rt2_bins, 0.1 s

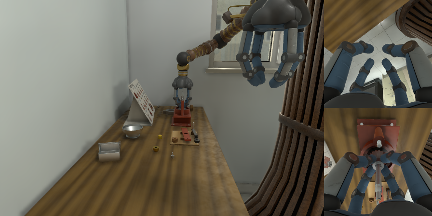R 458 -405 117, -1 -1 -100, -59 81 0, 19, tips 0 -19 179, 22 0 178, 0 20 179, -21 0 179. L 413 416 368, 0 0 -100, 0 -100 0, 36, tips 0 28 179, 27 0 179, 0 -27 179, -27 0 179. Base. Camera 703 892 420, -9 -97 -24, -100 9 0

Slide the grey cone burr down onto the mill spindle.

0 128 128 128 128 128 128 250 128 124 130 134 128 131 129 134 131 123 128 131 128 128 128 128 128 128 209 128 128 128 128 128 128 128 128 128 128 128 128 128 128 128
